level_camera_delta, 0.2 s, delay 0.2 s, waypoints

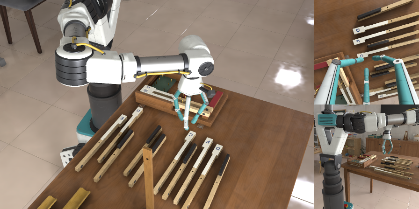R 93 923 966, -2 100 -2, -96 -2 -28, 35, tips 0 -18 200, 23 13 199, -24 13 199. Base. Camera 1764, -1 66 75, 100 2 0

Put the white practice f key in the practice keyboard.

R501500451500523499499t500501499i499501500m500500500 B500500500
